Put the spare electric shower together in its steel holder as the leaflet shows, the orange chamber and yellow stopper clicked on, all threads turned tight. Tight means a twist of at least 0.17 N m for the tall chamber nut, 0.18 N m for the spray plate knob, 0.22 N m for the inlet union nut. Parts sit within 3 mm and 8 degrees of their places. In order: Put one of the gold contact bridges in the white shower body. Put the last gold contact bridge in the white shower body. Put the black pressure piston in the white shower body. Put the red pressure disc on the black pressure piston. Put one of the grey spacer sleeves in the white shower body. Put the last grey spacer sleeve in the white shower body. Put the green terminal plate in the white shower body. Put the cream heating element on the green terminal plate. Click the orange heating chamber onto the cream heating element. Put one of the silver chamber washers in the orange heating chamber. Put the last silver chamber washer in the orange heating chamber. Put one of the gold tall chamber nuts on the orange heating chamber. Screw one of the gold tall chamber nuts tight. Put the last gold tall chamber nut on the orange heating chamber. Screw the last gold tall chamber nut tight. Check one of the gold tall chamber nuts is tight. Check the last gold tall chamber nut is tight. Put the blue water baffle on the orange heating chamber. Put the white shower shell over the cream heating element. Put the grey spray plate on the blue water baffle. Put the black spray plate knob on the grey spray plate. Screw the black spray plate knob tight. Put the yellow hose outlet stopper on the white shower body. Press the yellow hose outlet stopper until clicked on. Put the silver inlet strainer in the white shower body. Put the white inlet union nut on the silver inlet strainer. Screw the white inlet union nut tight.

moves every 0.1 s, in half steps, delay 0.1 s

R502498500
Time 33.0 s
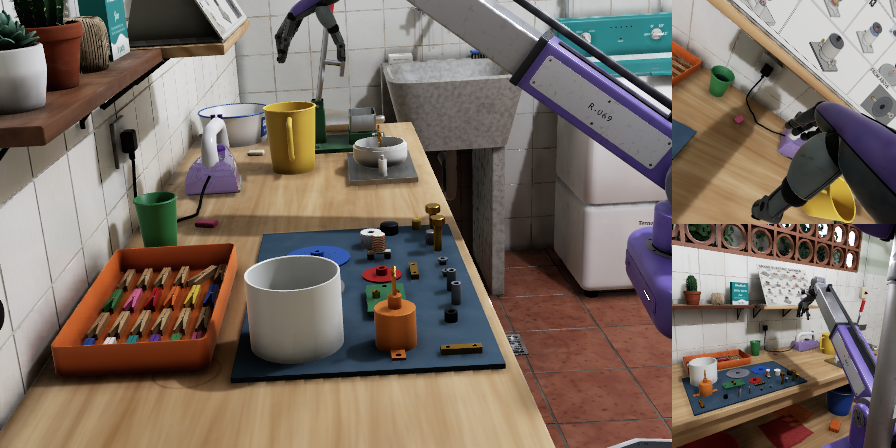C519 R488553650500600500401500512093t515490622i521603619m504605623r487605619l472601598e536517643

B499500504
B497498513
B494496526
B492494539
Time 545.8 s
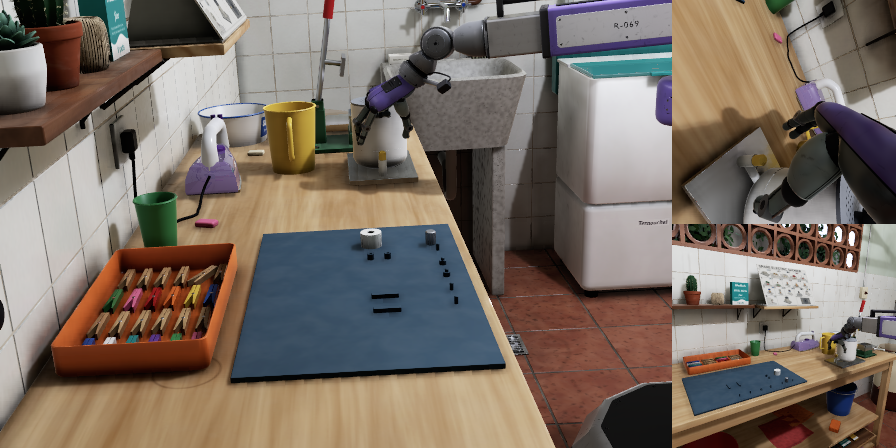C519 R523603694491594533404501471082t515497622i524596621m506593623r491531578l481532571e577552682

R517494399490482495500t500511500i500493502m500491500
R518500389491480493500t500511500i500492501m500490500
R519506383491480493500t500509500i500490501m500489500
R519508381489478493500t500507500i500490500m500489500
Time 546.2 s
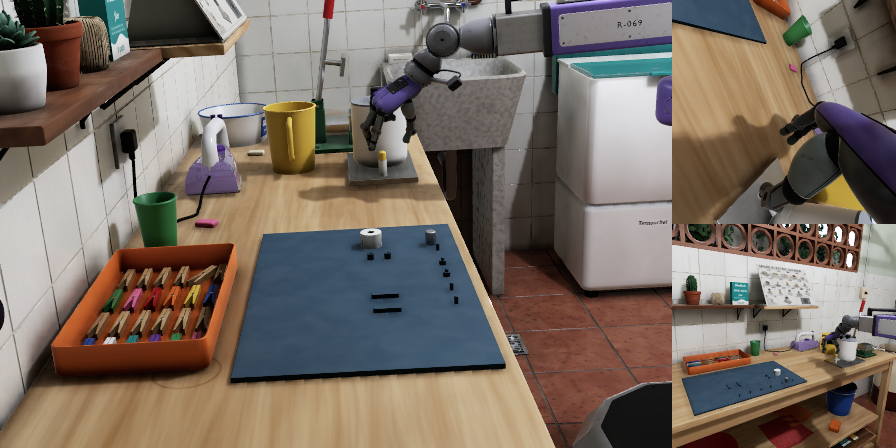C519 R526603673490596527409503459058t515510622i524586623m506581623r491531578l481532571e579551670

R519510381489478493500t500506500i500490500m500489500
R519510383489478493500t500506500i500490500m500495500
R519512383489480493500t500506500m500497500
R519510383489480493500t500507500i500495500
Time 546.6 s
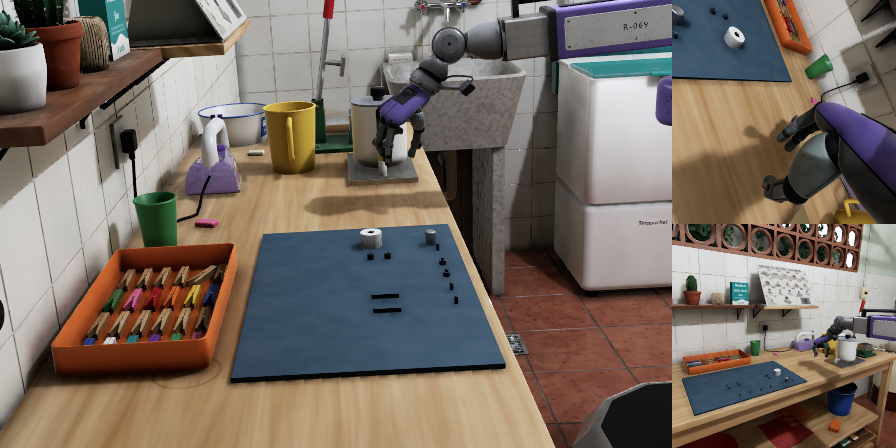C519 R529605652491598520415504447041t515517622i524575623m506572623r491531578l481532571e580552660

R517510381489478493500t500497500
R517510381489478493500t501511497i499490499m500492498r500500498l501500499
R517512381489478493500t500502500i500498500m500499500r500500499l501500500
R519512383489478493500t500502500r500500501
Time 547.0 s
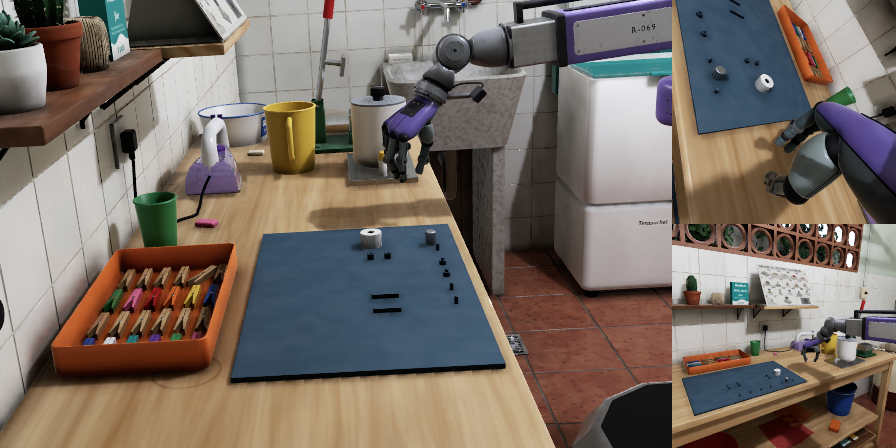C519 R532607629494599513423504436028t516524621i523567623m506567622r491531577l481532570e579553647

R519512383487478493500t499500501r500500501
R519514383487480493500m500502500
R516518389489480493500
R515520395490482495500
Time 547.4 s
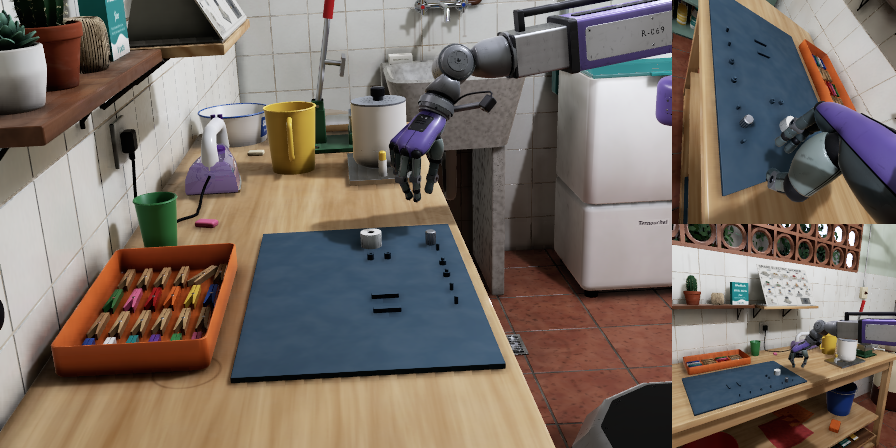C519 R535610605497600505433502425030t515525622i523570623m506570623r491531578l482532570e577556633

R513520415490484495500
R510522443492490497500
R505518468496494498500
hold
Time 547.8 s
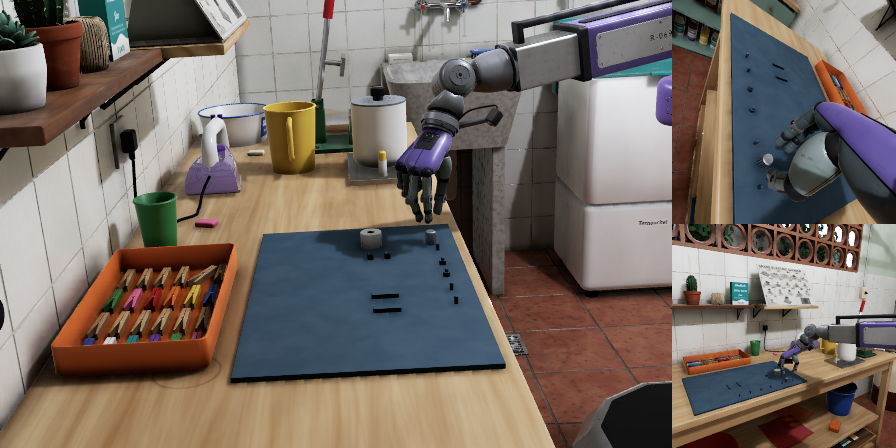C519 R537614590500600501441500419030t515525622i523570623m506570623r491531578l482532570e575560622

hold
R500498502498500500500
hold
hold
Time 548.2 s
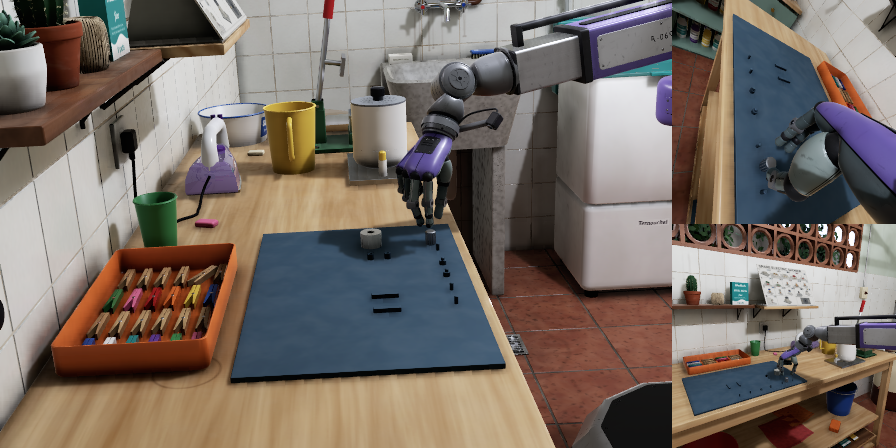C519 R537615589500600500441500419030t515525622i523570623m506570623r491531578l482532570e574561621

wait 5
R500504504
R500512504
R500516502
R500516502
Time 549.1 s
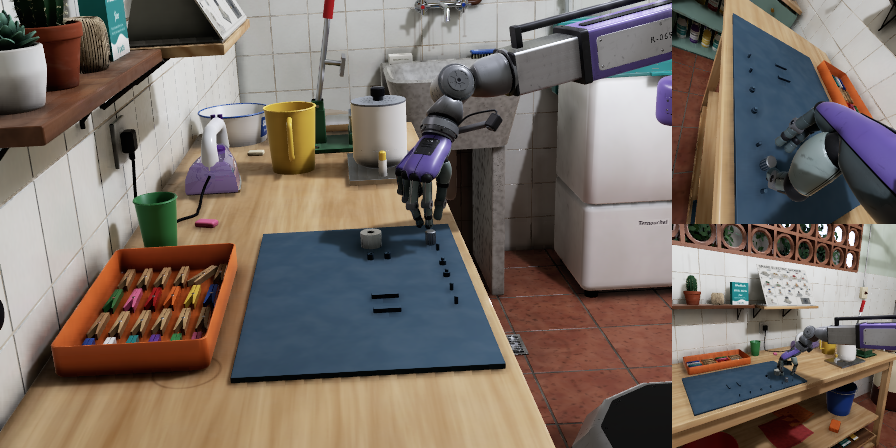C519 R537616589500600500441500419030t515525622i523570623m506570623r491531578l482532570e574563621

R502516502
R502516502
R502516500
R500514500
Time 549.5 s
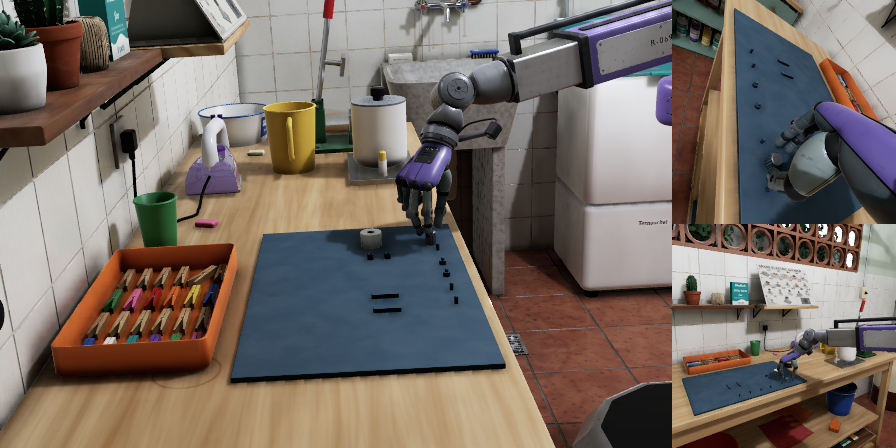C519 R537620589500600500441500419030t515525622i523570623m506570623r491531578l482532570e574566621

hold
hold
hold
Rt500504500i500496500m500497500
Rt500506500i500494500m500495500
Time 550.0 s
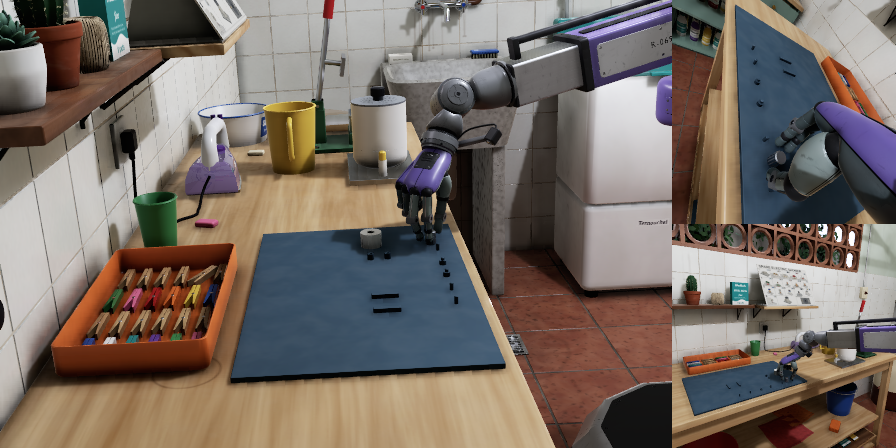C519 R537621589500600500441500419030t515525622i524570623m506570623r491531578l482532570e574567621

Ri500494500
Rt500505500i500493499m500495500
Rt500504500i500494499m500495500
Rt500504500i500495499m500495500
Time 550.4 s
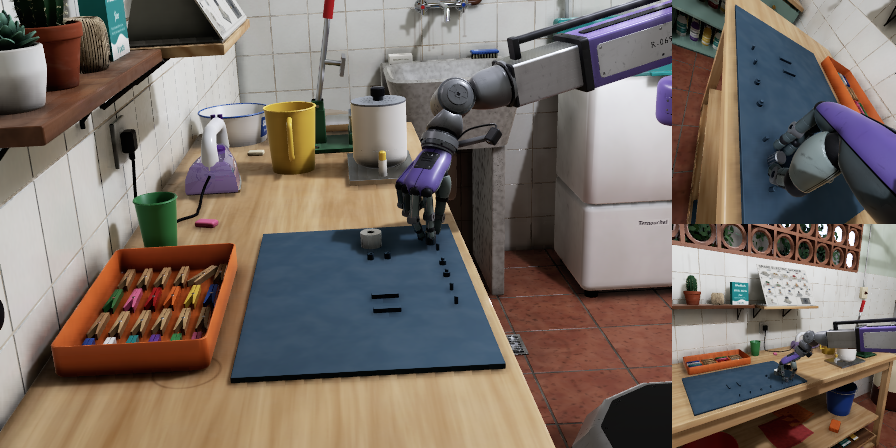C519 R537621589500600500441500419016t515532622i524561623m506564623r491531578l482532570e574567621

Rt500505500m500495500
Rt500500499i500502500m500495500
Rt500503499i500499500m500499500
Rt501508497i499496499m500498498r500500498l501500499
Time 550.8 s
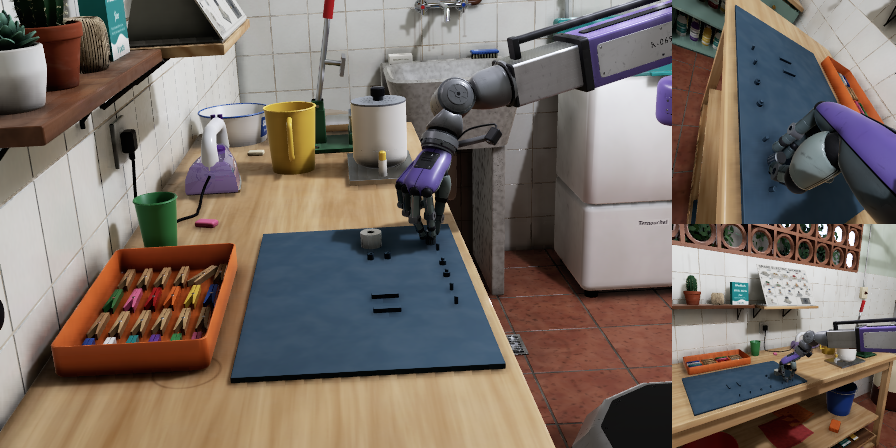C519 R537621589500600500441500419013t515532622i524560622m506560624r491531578l482532570e574567621

Rt501511497i499495499m500497498r500499496l502499496
Rt501508497i499496499r500499496
Rt501508497m500496498r500499496l502499496
Ri499495499r500499496l501499496
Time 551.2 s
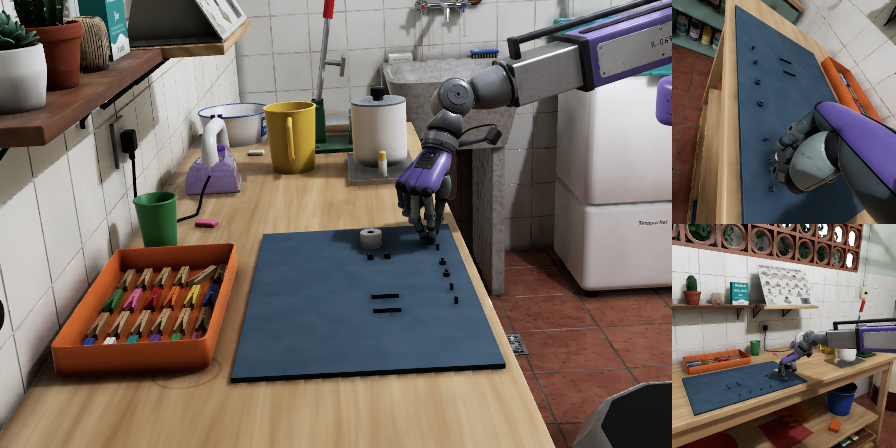C519 R537621589500600500441500419011t515534622i524559622m506561623r492530575l483531567e574567621

Rr500499496l501499496
Rr500499496l501500496
Rt501509497r500499496l501500497
R502496502t501510497r500499496l501500497
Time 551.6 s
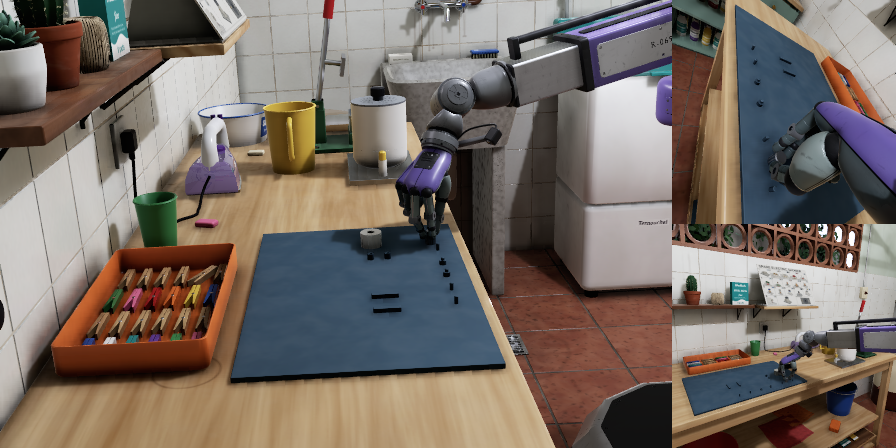C519 R537621589500600500441500419010t515534622i523559622m506560622r492529570l484530561e574567621

R502480504m500496499r500499496
R499458510r500499496l500501498
R497436532500504500500m500495498r500500496
R494424558500510500500l500501499
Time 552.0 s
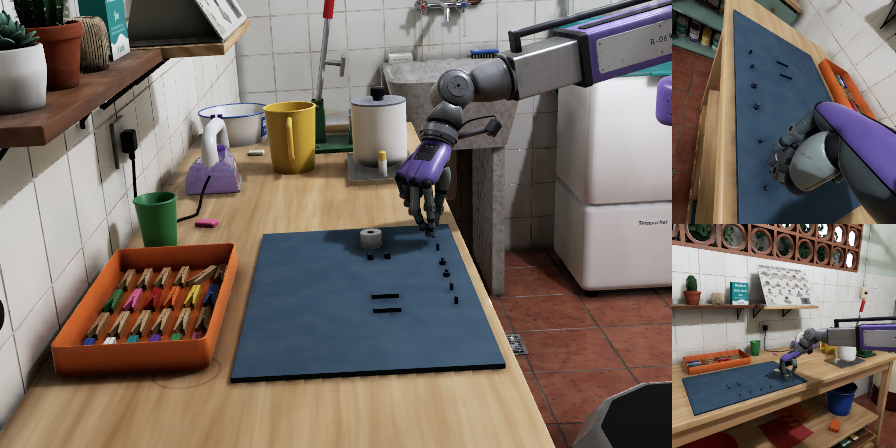C519 R537615591500600500441500419010t515534622i523559622m507560623r492528566l483531558e574561623

R493426584500514500500r500500497
R491436600498516500500t501512496i499495499m499495498r500500497
R488448611498518500500
R487456615500520500500r500501498
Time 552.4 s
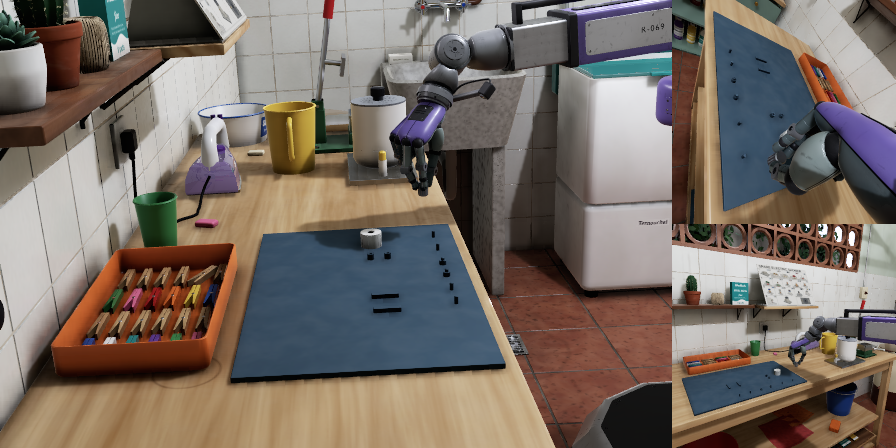C519 R535603607500600499434499425010t515534622i523559622m506560622r492528565l483531557e575552633

R487462617500520500500
R487464619500520500500
R487466617500520500500
R487466617500520500500
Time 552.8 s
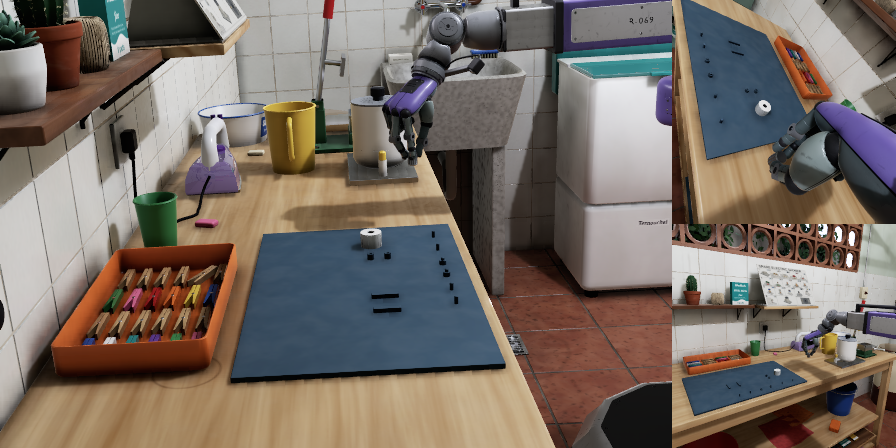C519 R533595630500600498424499435010t515534622i523559622m506560623r492529564l483531557e577546650

R487466617500520500500
R489466620500518498500
R487466619502520498500
R487466619502520500500
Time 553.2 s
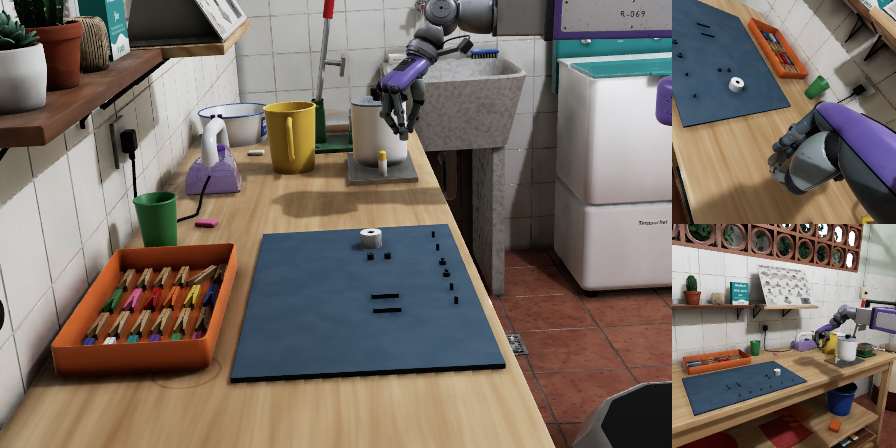C519 R531588656500600497415499447010t515534622i523559622m506560623r492529564l483531557e577539672

R487466617500520500500
R487466619500520500500
R487466617500520500500
R487466617500520500500
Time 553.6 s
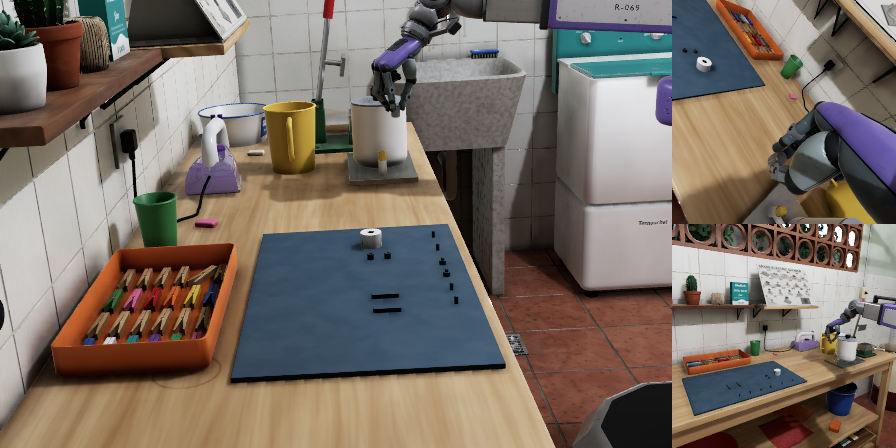C519 R529582677500600497410499457010t515534622i523559622m506560623r492529564l483531557e576535684

R487466617500520500500
R487466617500520500500
R487466617502518500500
R489466618502520500500
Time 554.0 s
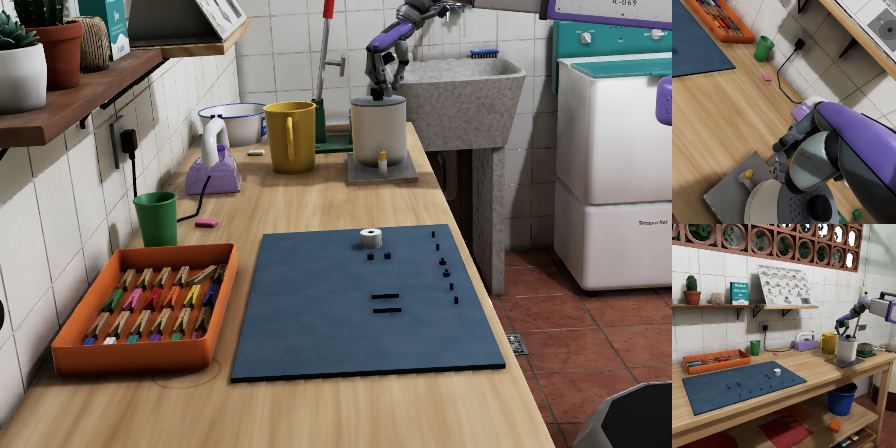C519 R526576700499600496405498470010t515534622i523559622m506560623r492529564l483531557e575530702

R489470620500520500500
R487474617500520500500
R487488619500520500500
R487508615502520500500
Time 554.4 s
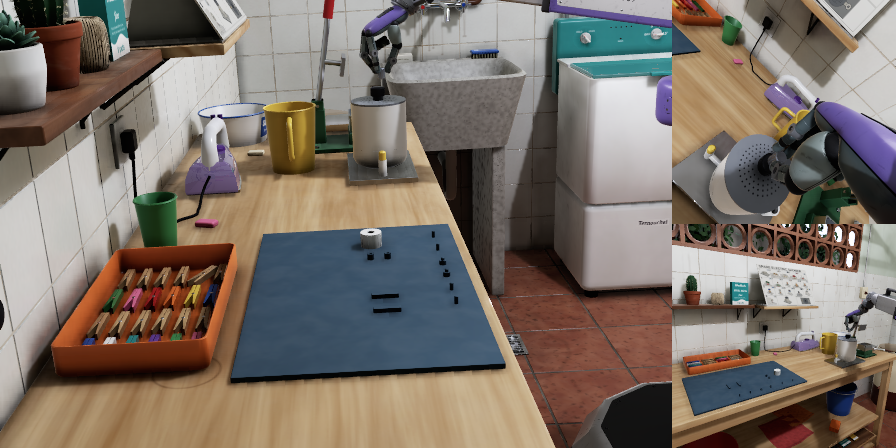C519 R524570726499600496401498484010t515534622i523559622m506560623r492529564l483531557e573524724

R489542603502518500500
R491570585502514500500
R495598560500510500500
R498612536500506500500
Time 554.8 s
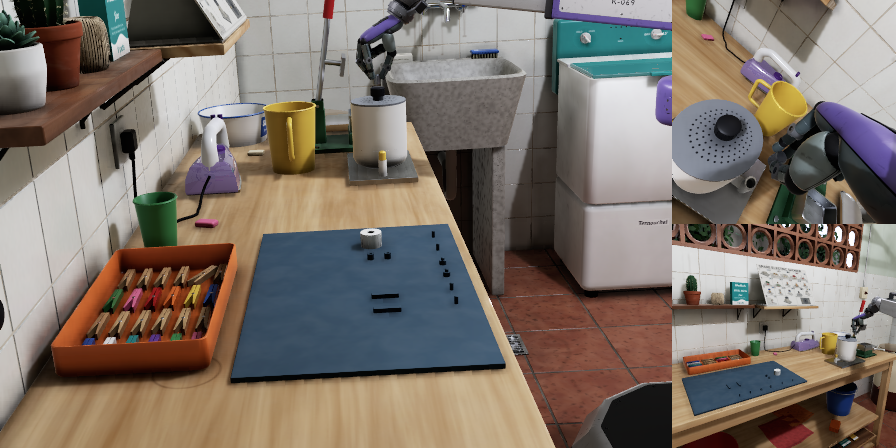C519 R522582744499600495400499494010t515534622i523559622m506560623r492529564l483531557e571534737

R500614514
R500604502502502500500
R500580498
R502554496
